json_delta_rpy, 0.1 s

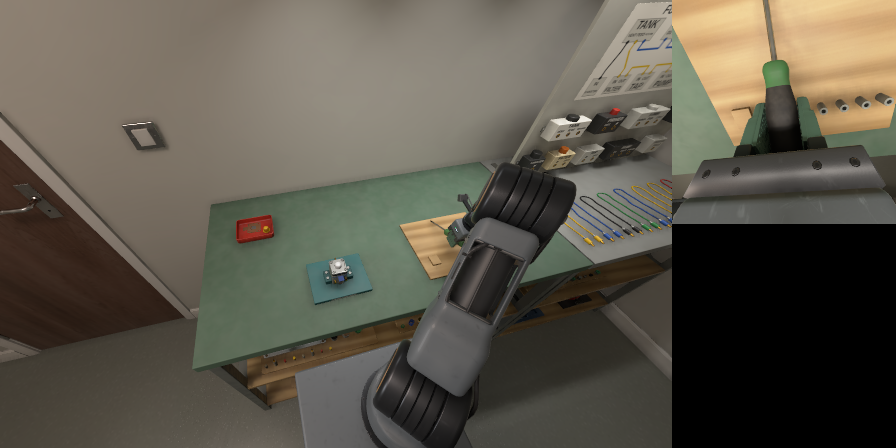R 425 -371 73, 24 -1 -97, -2 -100 0, 32. Base. Head -15 47. Camera 16 146 715, 66 -18 -73, -26 -97 0

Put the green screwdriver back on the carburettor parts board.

{"arm": {"position": {"x": -3.2, "y": 0.4, "z": -9.8}, "rotation": {"roll": 0.1, "pitch": 2.3, "yaw": 0.0}, "grip": 0.25}}
